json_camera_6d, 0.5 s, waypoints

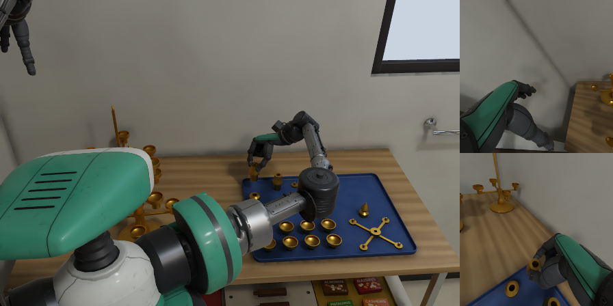R 80 39 1427, -35 89 28, -64 -45 62, 9, tips 14 30 124, 16 63 125, 6 45 63, -10 42 57, -22 42 51. L -443 -196 919, -10 76 64, 75 48 -46, 96, tips 15 12 123, 21 -106 124, 4 -106 125, -13 -107 122, -28 -104 102. Base. Camera 967, 1 -81 -58
{"right": {"position": [0.080, 0.039, 1.427], "rotation": [-0.683, -0.042, -0.729, -0.639, -0.449, 0.624], "gripper": 0.009, "thumb": [0.014, 0.030, 0.124], "index": [0.016, 0.063, 0.125], "middle": [0.006, 0.045, 0.063], "ring": [-0.010, 0.042, 0.057], "little": [-0.022, 0.042, 0.051]}, "left": {"position": [-0.443, -0.196, 0.919], "rotation": [0.654, -0.435, 0.619, 0.750, 0.478, -0.456], "gripper": 0.096, "thumb": [0.015, 0.012, 0.123], "index": [0.021, -0.106, 0.124], "middle": [0.004, -0.106, 0.125], "ring": [-0.013, -0.107, 0.122], "little": [-0.028, -0.104, 0.102]}, "base": [0.000, 0.000, 0.000]}

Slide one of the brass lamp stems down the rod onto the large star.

{"right": {"position": [-0.022, -0.027, 1.391], "rotation": [-0.683, -0.041, -0.730, -0.640, -0.447, 0.624], "gripper": 0.000, "thumb": [0.017, 0.049, 0.118], "index": [0.018, 0.045, 0.119], "middle": [0.006, 0.045, 0.063], "ring": [-0.011, 0.042, 0.056], "little": [-0.021, 0.041, 0.052]}, "left": {"position": [-0.444, -0.196, 0.919], "rotation": [0.654, -0.435, 0.619, 0.750, 0.478, -0.456], "gripper": 0.096, "thumb": [0.015, 0.012, 0.123], "index": [0.021, -0.106, 0.124], "middle": [0.004, -0.106, 0.125], "ring": [-0.013, -0.107, 0.122], "little": [-0.028, -0.104, 0.102]}, "base": [0.000, 0.000, 0.000]}
